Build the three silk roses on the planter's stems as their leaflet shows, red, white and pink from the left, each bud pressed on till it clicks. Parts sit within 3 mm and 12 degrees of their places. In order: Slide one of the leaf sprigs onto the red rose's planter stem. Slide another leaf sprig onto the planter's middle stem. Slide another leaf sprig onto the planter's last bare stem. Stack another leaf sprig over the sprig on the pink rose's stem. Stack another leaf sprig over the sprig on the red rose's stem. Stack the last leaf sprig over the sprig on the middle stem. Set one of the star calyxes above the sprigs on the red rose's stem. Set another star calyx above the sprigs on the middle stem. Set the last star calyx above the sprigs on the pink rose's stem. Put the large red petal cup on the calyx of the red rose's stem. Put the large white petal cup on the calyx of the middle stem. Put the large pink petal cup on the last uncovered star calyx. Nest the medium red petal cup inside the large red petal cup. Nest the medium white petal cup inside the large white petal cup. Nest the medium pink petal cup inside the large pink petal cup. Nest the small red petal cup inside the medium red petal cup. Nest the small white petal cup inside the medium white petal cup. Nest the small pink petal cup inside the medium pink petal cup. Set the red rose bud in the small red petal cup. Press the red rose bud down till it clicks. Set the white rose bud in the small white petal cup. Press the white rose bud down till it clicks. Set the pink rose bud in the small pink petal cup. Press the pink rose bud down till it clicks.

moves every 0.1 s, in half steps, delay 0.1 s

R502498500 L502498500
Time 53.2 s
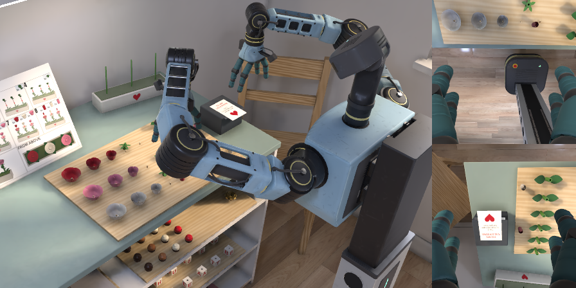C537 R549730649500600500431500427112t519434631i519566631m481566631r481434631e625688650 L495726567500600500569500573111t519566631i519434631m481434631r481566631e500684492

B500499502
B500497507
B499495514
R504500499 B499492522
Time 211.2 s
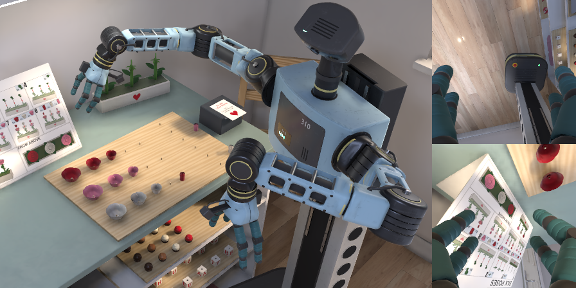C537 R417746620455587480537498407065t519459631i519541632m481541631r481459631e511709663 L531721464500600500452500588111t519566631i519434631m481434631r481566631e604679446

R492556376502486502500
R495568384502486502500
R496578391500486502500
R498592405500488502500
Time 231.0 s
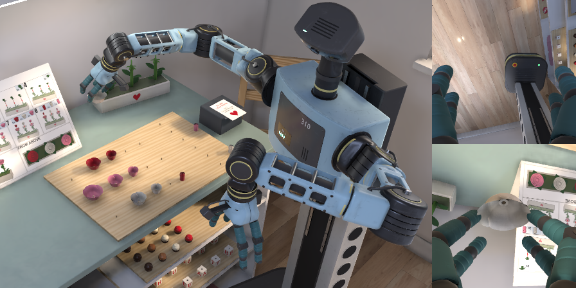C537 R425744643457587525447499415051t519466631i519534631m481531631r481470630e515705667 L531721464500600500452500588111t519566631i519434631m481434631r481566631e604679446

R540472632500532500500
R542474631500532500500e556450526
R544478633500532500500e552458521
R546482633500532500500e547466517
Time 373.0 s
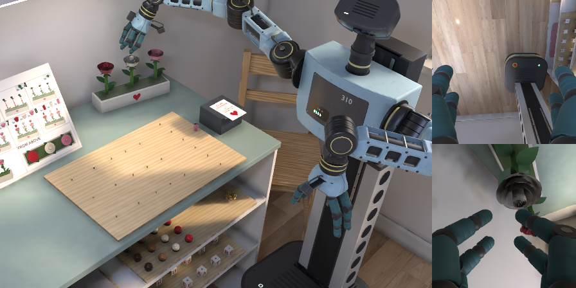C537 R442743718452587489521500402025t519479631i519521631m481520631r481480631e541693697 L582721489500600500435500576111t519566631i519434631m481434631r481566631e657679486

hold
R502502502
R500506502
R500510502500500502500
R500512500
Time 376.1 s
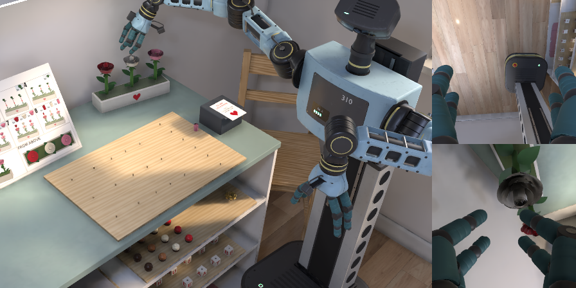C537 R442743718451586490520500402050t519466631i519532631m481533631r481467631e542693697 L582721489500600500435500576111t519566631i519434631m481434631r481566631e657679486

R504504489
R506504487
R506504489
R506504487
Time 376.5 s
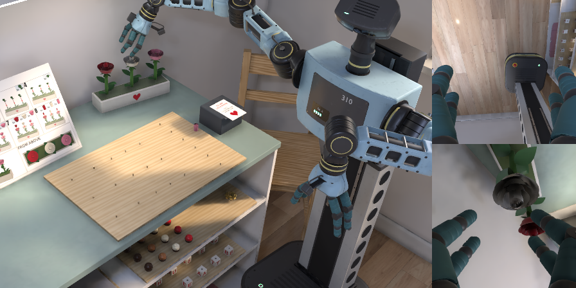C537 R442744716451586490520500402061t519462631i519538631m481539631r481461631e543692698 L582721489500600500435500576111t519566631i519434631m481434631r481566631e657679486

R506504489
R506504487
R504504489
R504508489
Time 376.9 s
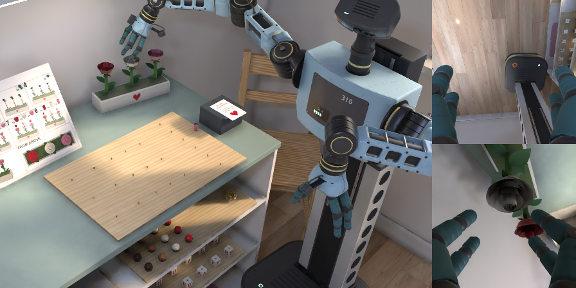C537 R443745714451586490520500402061t519462631i519539631m481539631r481461631e544691698 L582721489500600500435500576111t519566631i519434631m481434631r481566631e657679486

R505518493
R505528495
R504532497
R502530498
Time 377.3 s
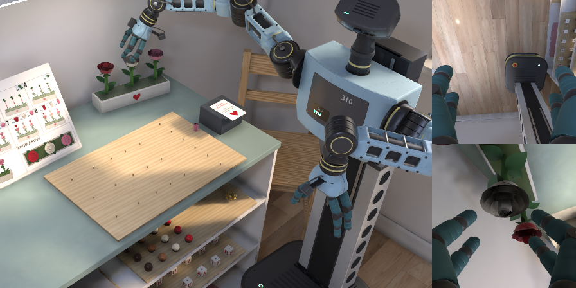C537 R443748713451586490520500402061t519462631i519539631m481539631r481461631e544692698 L582721489500600500435500576111t519566631i519434631m481434631r481566631e657679486

R502520500
hold
R504502499
R504500499
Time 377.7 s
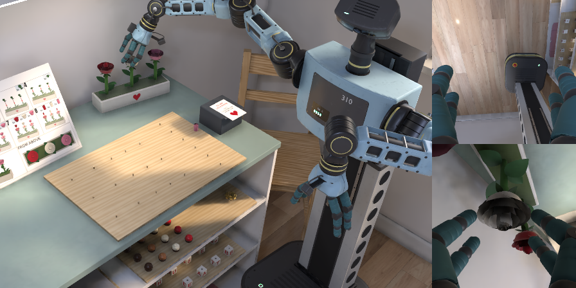C537 R443752713451586490520500402061t519462631i519539631m481539631r481461631e543693698 L582721489500600500435500576111t519566631i519434631m481434631r481566631e657679486

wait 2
Rt500505500i500495500m500495500r500505500
hold
Rt500505500i500495500m500495500r500505500
Rt499500500i500500499m500495500r500505500
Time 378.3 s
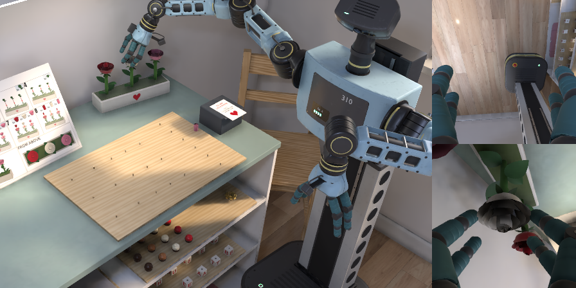C537 R443752713451586490520500402055t519465631i519536631m481536631r481464631e543693698 L582721489500600500435500576111t519566631i519434631m481434631r481566631e657679486

Rt500499500m500495500r500505500
Rt500501500i500498500m500499500r500501500
Rt500503500i500497500m500499500r500501500
Ri500496500
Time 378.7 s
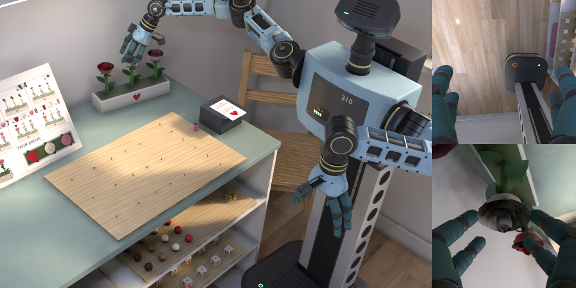C537 R443752713451586490520500402055t519465631i519536631m481532631r481468631e543693698 L582721489500600500435500576111t519566631i519434631m481434631r481566631e657679486

Rm500499500r500501500
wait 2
R504496499
R504494499
R502492500
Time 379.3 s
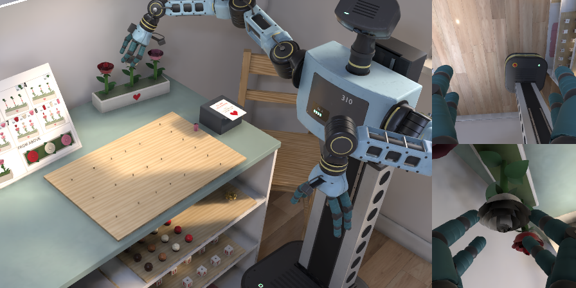C537 R443752713451586490520500402054t519465631i519536631m481531631r481469631e543693698 L582721489500600500435500576111t519566631i519434631m481434631r481566631e657679486

R502490500
hold
hold
hold
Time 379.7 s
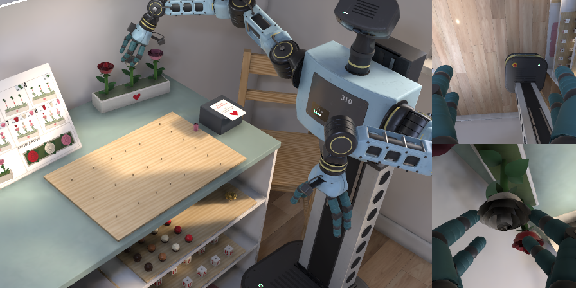C537 R443752713451587490520500402055t519465631i519536631m481531631r481469631e543692698 L582721489500600500435500576111t519566631i519434631m481434631r481566631e657679486

hold
R504498499i500497500
R506502499t500501500i500499500
Rt500499500i500501500m500501500r500499500
Rt500496500i500503500m500504500r500496500
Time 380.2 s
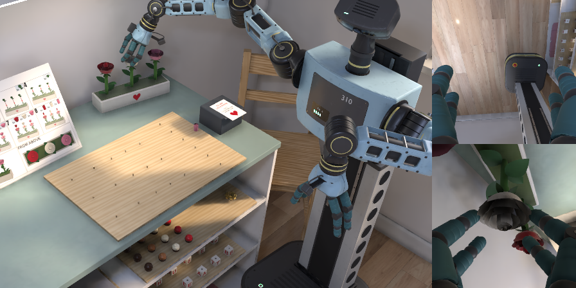C537 R443752713451586490520500402056t519465631i519537631m481531631r481469631e544692698 L582721489500600500435500576111t519566631i519434631m481434631r481566631e657679486

Rt500496500i500504500
R502500500t500498500i500503500m500506500r500494500
Ri500499500
Ri500499500
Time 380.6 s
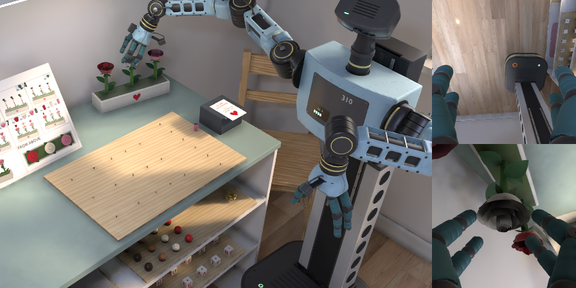C537 R443752713451586490520500402062t519461631i519539631m481536631r481464631e543693698 L582721489500600500435500576111t519566631i519434631m481434631r481566631e657679486

R504490499
R504474499
R506456497500496500500e507498503
R511440492500490500500
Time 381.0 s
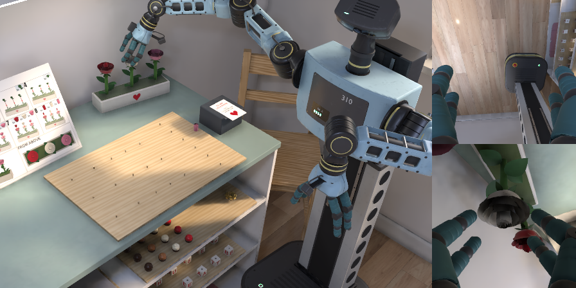C537 R443750713451587490521500402061t519461631i519539631m481538631r481463631e544692698 L582721489500600500435500576111t519566631i519434631m481434631r481566631e657679486

R520438487500480500500
R532448481500468500500
R541462478500460500500
R547474475498454500500
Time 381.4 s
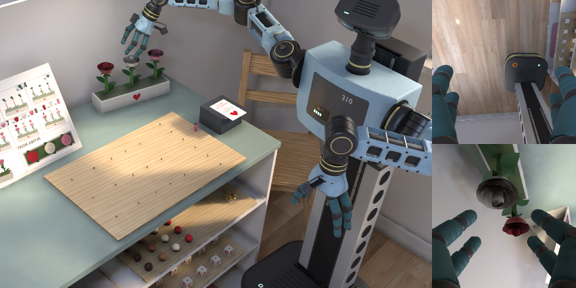C537 R447741710453587483535501406061t519461631i519539631m481538631r481462631e547690700 L582721489500600500435500576111t519566631i519434631m481434631r481566631e657679486

R551480474498452500500
R553484474498450500500
R555486476500450500500
R555486478500450500500
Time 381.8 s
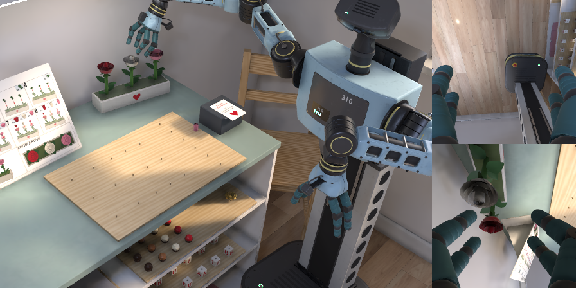C537 R455738705459586471559501420061t519461631i519539631m481538631r481462631e552690702 L582721489500600500435500576111t519566631i519434631m481434631r481566631e657679486

R556488480500450500500
R556490480500450498500
R558492479498450498500
R558494479498450498500
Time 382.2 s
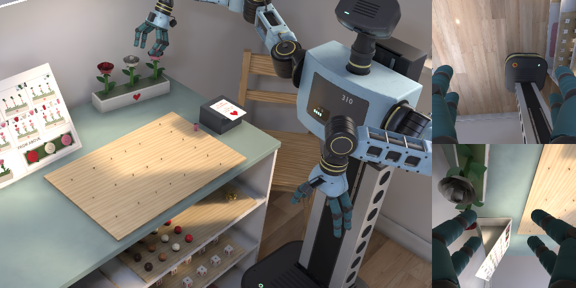C537 R463736702468587462577501437061t519461631i519539631m481538631r481462631e555690703 L582721489500600500435500576111t519566631i519434631m481434631r481566631e657679486

R558494479498450500500e513510506
R558496479500450500500e511510506
R557498477500450500500
R557500475500448498500
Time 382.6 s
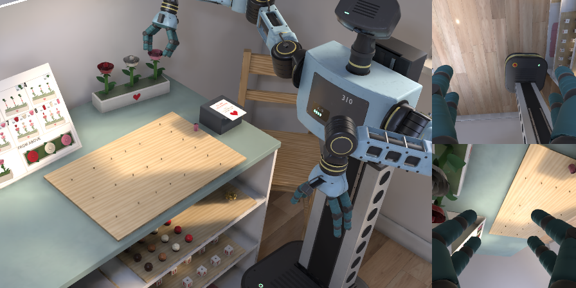C537 R474736698481586453593501464061t519461631i519539631m481538631r481462631e558692704 L582721489500600500435500576111t519566631i519434631m481434631r481566631e657679486

R555500476500450498500
R555502474500450498500
R555504474500450500500
R552506472500450500500
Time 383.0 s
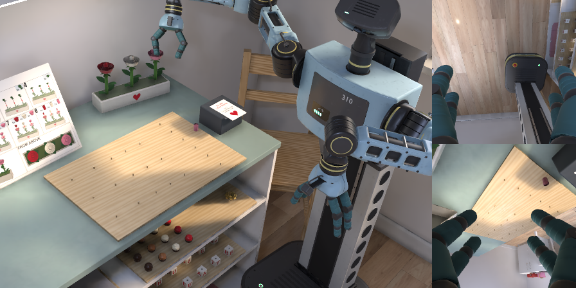C537 R483736693495587450600501492061t519461631i519539631m481538631r481462631e560692705 L582721489500600500435500576111t519566631i519434631m481434631r481566631e657679486

R550508470500450498500
R550510468500450498500
R548514467498450498500
R546516467498450500500
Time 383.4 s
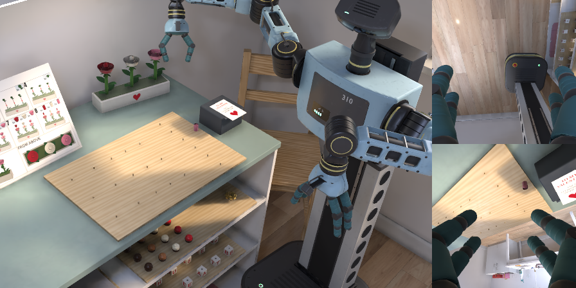C537 R491738688510587451598500521061t519461631i519539631m481538631r481462631e561692705 L582721489500600500435500576111t519566631i519434631m481434631r481566631e657679486

R541516466500450500500e496508501
R539518466500450500500e496510501
R535522464500452498500
R533524463500452498500
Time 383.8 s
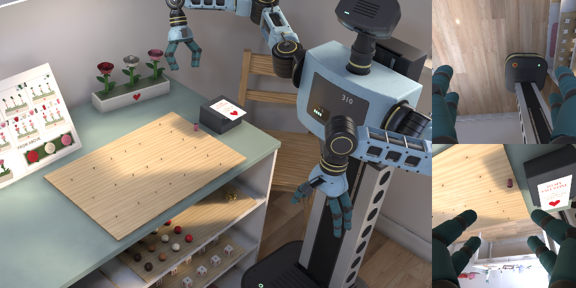C537 R497741683522587455590500545061t519461631i519539631m481538631r481462631e561693705 L582721489500600500435500576111t519566631i519434631m481434631r481566631e657679486

R531526463500452500500
R529528463500450500500
R527530466500450500500
R525532466500450500500
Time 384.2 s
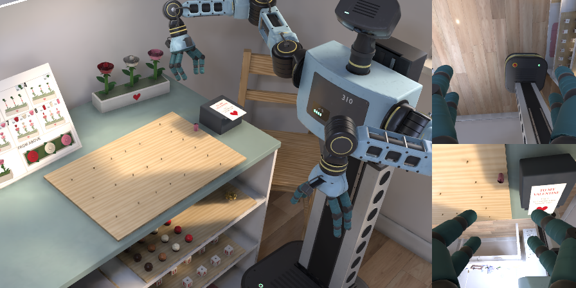C537 R502746676535587465571500571061t519461631i519539631m481538631r481462631e559693705 L582721489500600500435500576111t519566631i519434631m481434631r481566631e657679486

R522534468500452500500
R520536469500452500500
R518538471498452500500
R518540471500452500500e473514492
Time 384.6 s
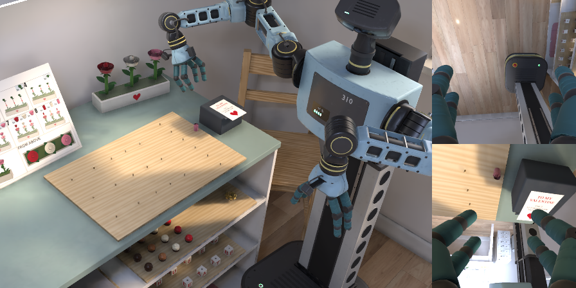C537 R505753671544586476548500588061t519461631i519539631m481538631r481462631e555694704 L582721489500600500435500576111t519566631i519434631m481434631r481566631e657679486

R516542473500452500500
R515544476500450500500
R513546480500452500500
R511546482500452500500
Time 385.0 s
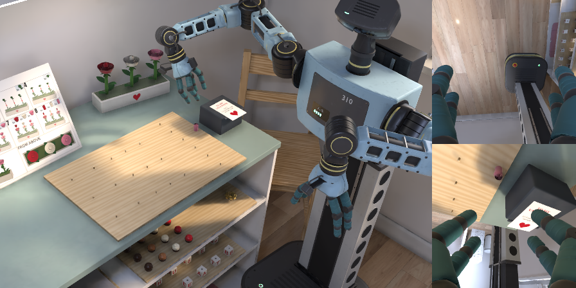C537 R507759668549586487525500597061t519461631i519539631m481538631r481462631e551696703 L582721489500600500435500576111t519566631i519434631m481434631r481566631e657679486

R510548486500452500500
R508548489498450502500
R509550491498452502500
R507550493500452502500
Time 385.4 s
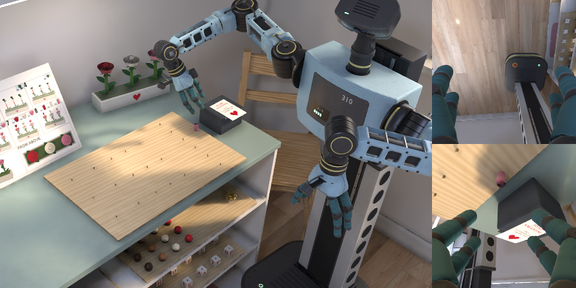C537 R509768666550586503494500600061t519461631i519539631m481538631r481462631e544697700 L582721489500600500435500576111t519566631i519434631m481434631r481566631e657679486

R507550495500456500500
R505550495500462500500
R504544497500472502500
R504536499500484502500
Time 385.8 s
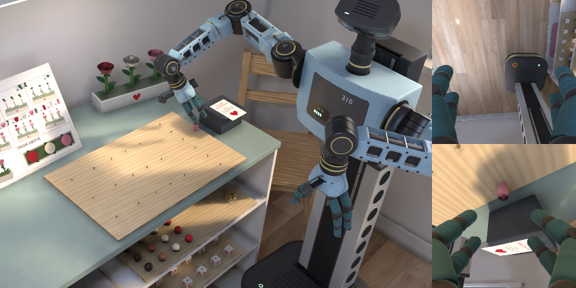C537 R509776665549586514473500596061t519461631i519539631m481538631r481462631e541699698 L582721489500600500435500576111t519566631i519434631m481434631r481566631e657679486

R504522499
hold
hold
R502500500
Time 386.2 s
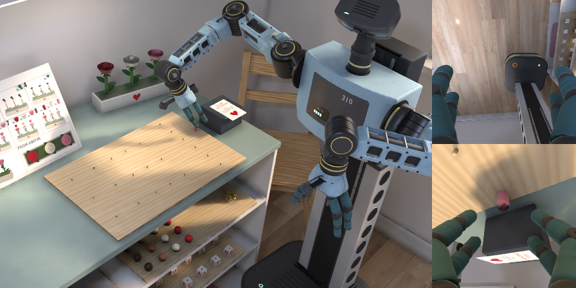C537 R509780665548586516468500595061t519461631i519539631m481538631r481462631e539699697 L582721489500600500435500576111t519566631i519434631m481434631r481566631e657679486

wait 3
R506504501t500506500i500494500m500494500r500506500
R510508502t500512500i500488500m500488500r500512500
R515514504t500512500i500488500m500488500r500512500
R517518506t500511500i500488500m500489500r500511500
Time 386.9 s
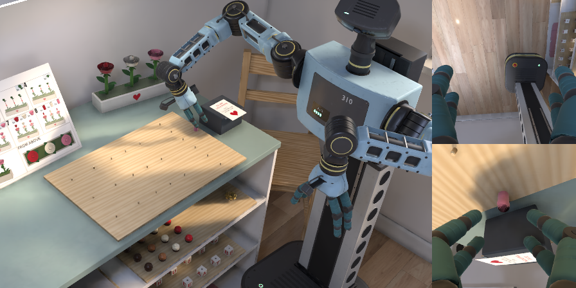C537 R510781665548586516468500595046t519470632i519532631m481531631r481469631e539699697 L582721489500600500435500576111t519566631i519434631m481434631r481566631e657679486

R517520504t500503499i500497499m500497499r500503499
R515520504t500503500i500496500m500496500r500504500
R510516502t500503499i500497499m500497499r500503499
R506512501
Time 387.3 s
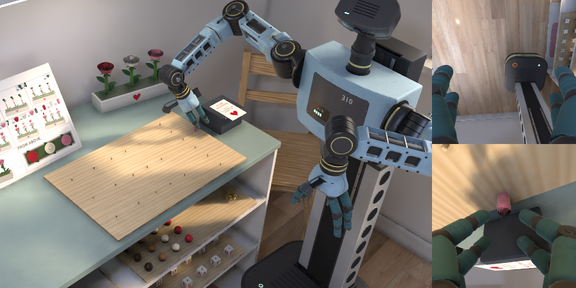C537 R512785666548586516468500595032t519476631i519524631m481524631r481476631e539699697 L582721489500600500435500576111t519566631i519434631m481434631r481566631e657679486

Rm500498500r500502500
Ri500498500
Ri500499500m500499500r500501500
Rt500499501i500500501m500501501r500499501
hold
Rm500501500r500499500
Rt500505500i500495500m500494500r500505500
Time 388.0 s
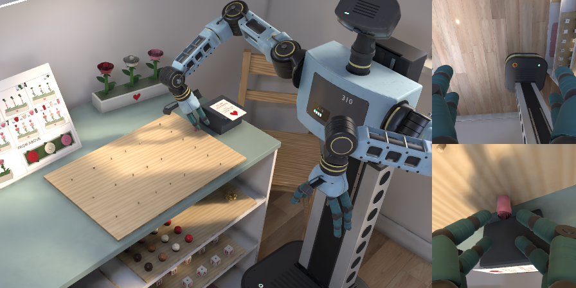C537 R513786666548586516468500595028t519478631i519522631m481522631r481478631e539699697 L582721489500600500435500576111t519566631i519434631m481434631r481566631e657679486

Rr500506500
Rt500506500i500495500
Rt500505500i500495500m500494500r500505500
Rt500505500i500495500m500494500r500506500
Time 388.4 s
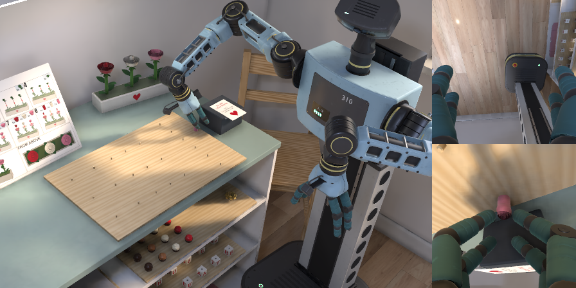C537 R513786666548586516468500595016t519484631i519517631m481516631r481484631e539699697 L582721489500600500435500576111t519566631i519434631m481434631r481566631e657679486

Rt500501500i500499500m500494500r500506500
Rm500494500r500506500
Rm500494500r500506500
Rm500494500r500506500
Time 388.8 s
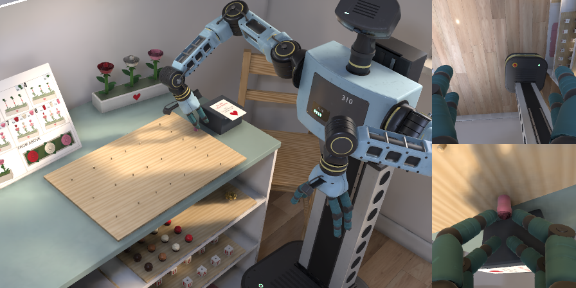C537 R513786666548586516468500595016t519485632i519517632m481510631r481490631e539699697 L582721489500600500435500576111t519566631i519434631m481434631r481566631e657679486

Rt500502499i500498499m500499499r500502499
Rt500503499i500496499m500499499r500501499
Rt500504499i500495499m500498499r500502499
Rt500503499r500502499
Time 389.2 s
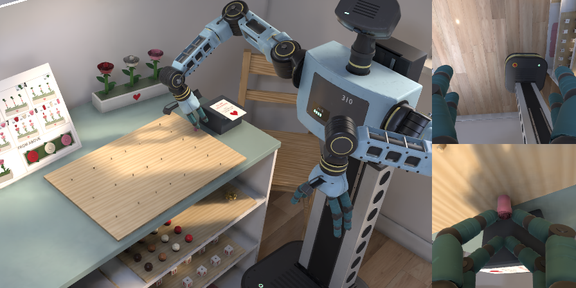C537 R513786666548586516468500595014t519486631i519516632m481507631r481493631e539699697 L582721489500600500435500576111t519566631i519434631m481434631r481566631e657679486

Rm500498499
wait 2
R502492500
R502482500
R500466502500504500500e513500508
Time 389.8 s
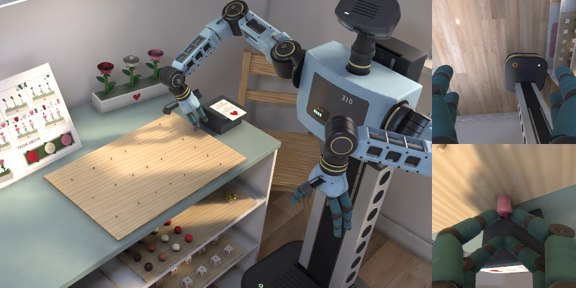C537 R513785666548586516468500595014t519486631i519516632m481507631r481493631e540699697 L582721489500600500435500576111t519566631i519434631m481434631r481566631e657679486

R501452504500508500500
R499448506500518500500
R496448511500528498500
R490452516500538498500
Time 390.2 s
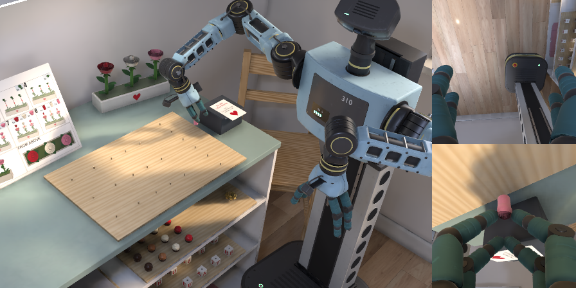C537 R512777667549587512477500597014t519486631i519516632m481507631r481493631e543698699 L582721489500600500435500576111t519566631i519434631m481434631r481566631e657679486

R487456520500546498500
R485458522500548500500
R485462524500550500500
R483462525502550500500e522498511
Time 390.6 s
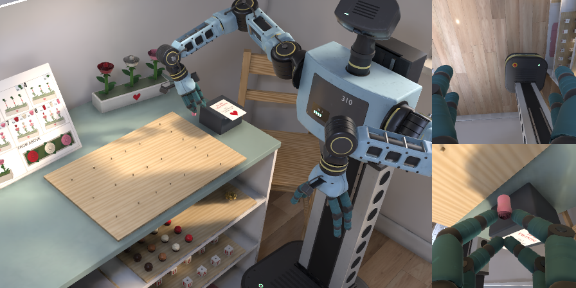C537 R510771669550586500500500600014t519486631i519516632m481507631r481493631e546697700 L582721489500600500435500576111t519566631i519434631m481434631r481566631e657679486

R482464527502550500500
R480464527500550500500
R480466527500550500500
R480466527500550500500
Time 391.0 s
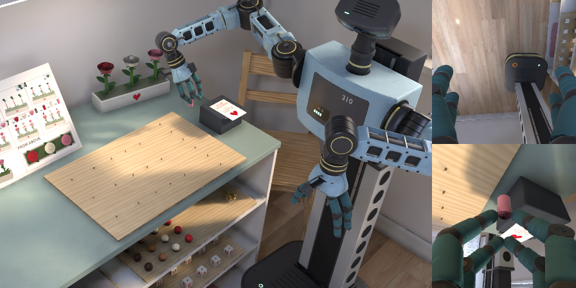C537 R506765674548586486529500596014t519486631i519516632m481507631r481493631e550696702 L582721489500600500435500576111t519566631i519434631m481434631r481566631e657679486

R480466529500550500500
R480468529500550500500
R478468530500550500500
R478468530502550500500
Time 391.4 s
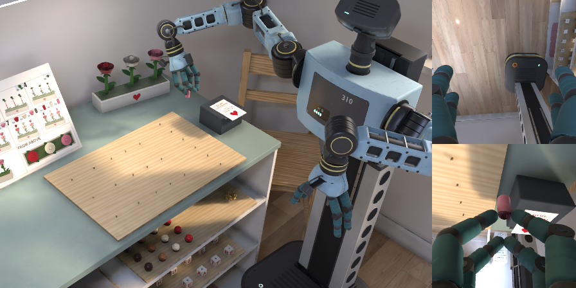C537 R502759678542586472555500583014t519486631i519516632m481507631r481493631e553695703 L582721489500600500435500576111t519566631i519434631m481434631r481566631e657679486

R478468532502550500500e515502506
R478470532500550500500
R476470532500550500500
R476472532500550500500
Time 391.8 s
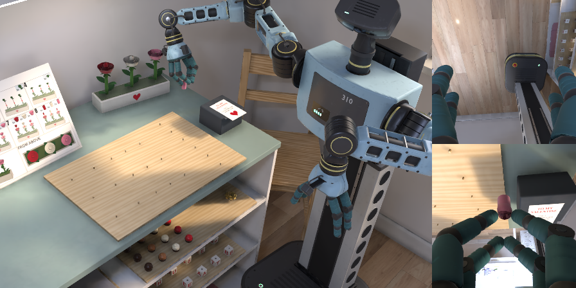C537 R497754684532586460579499561014t519486631i519516632m481507631r481493631e556695704 L582721489500600500435500576111t519566631i519434631m481434631r481566631e657679486

R474472532500550502500
R477472534500550502500
R477472534500550500500
R475472534500550500500
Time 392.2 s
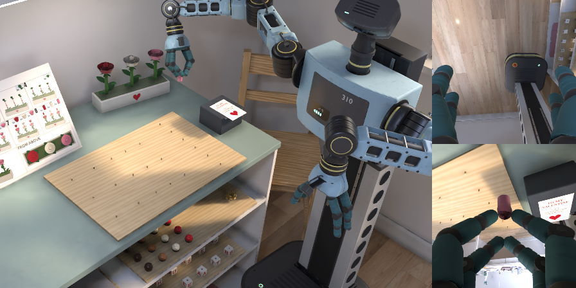C537 R493749689519586453593499536014t519486631i519516632m481507631r481493631e558693705 L582721489500600500435500576111t519566631i519434631m481434631r481566631e657679486

R475474534500550500500
R475474536502550500500
R475476538502550500500
R475476538500550500500e509502503
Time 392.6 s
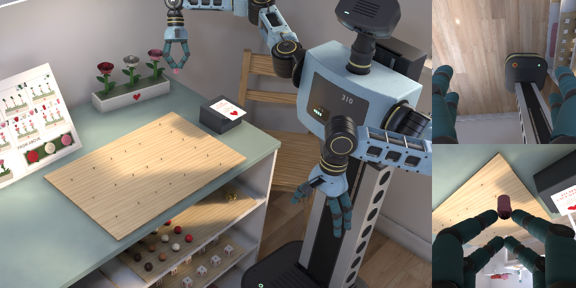C537 R488746694507586450599499511014t519486631i519516632m481507631r481493631e559693705 L582721489500600500435500576111t519566631i519434631m481434631r481566631e657679486

R473476536500550502500
R473476538500550502500
R473478538500550500500
R474480540500550500500
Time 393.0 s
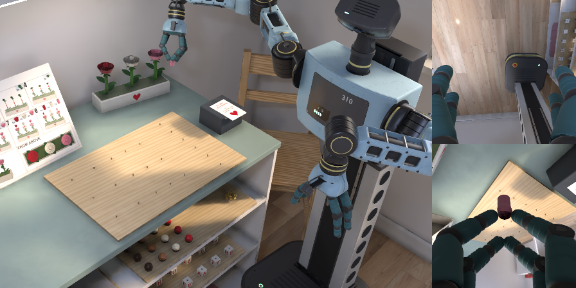C537 R483742701492587450598499482014t519486631i519516632m481507631r481493631e560692705 L582721489500600500435500576111t519566631i519434631m481434631r481566631e657679486

R472482541500550500500
R472482541500550500500
R474482540500550502500
R474484542500550502500
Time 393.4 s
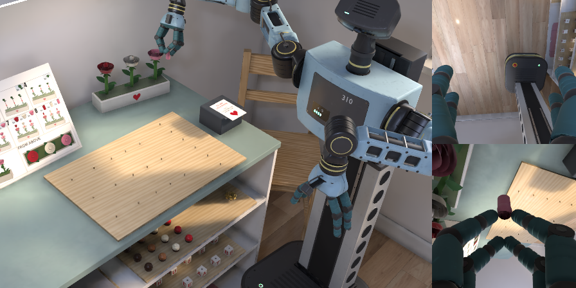C537 R478739708479587454589498455014t519486631i519516632m481507631r481493631e561691705 L582721489500600500435500576111t519566631i519434631m481434631r481566631e657679486

R474486542502550502500
R472490545502550500500
R472492545500552500500
R472496545500552500500
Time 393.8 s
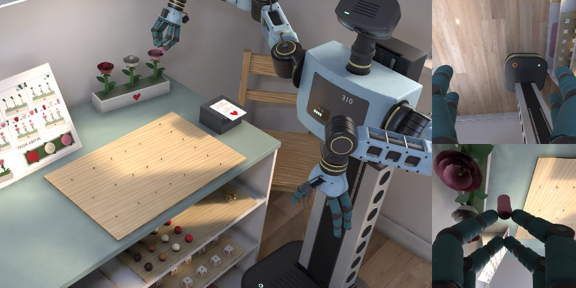C537 R473737715467587463573498431014t519486631i519516632m481507631r481493631e561689705 L582721489500600500435500576111t519566631i519434631m481434631r481566631e657679486

R472498545500550502500
R474502544500550502500
R474506542502548502500
R479512537502544500500e494502499
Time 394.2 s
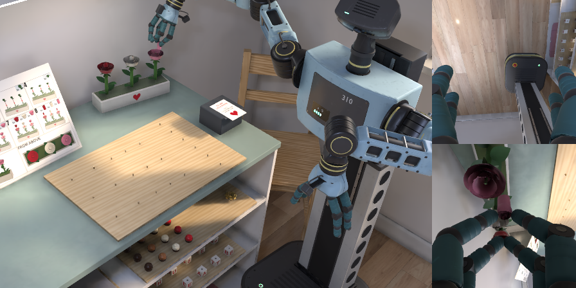C537 R467738724457587475547498412014t519486631i519516632m481507631r481493631e559688704 L582721489500600500435500576111t519566631i519434631m481434631r481566631e657679486

R484518531502536500500e494508501
R491520520500524502500e496508503
R496518511500512502500
hold
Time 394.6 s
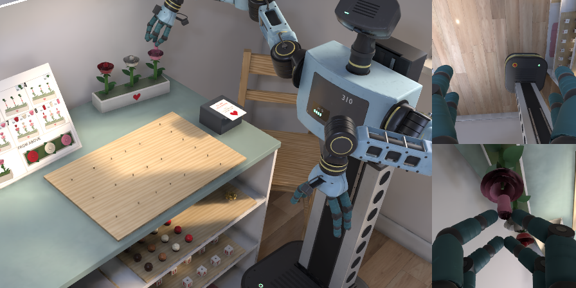C537 R464741728453587483532498405014t519486631i519516632m481507631r481493631e559689704 L582721489500600500435500576111t519566631i519434631m481434631r481566631e657679486

hold
hold
hold
R504502499
R504508499
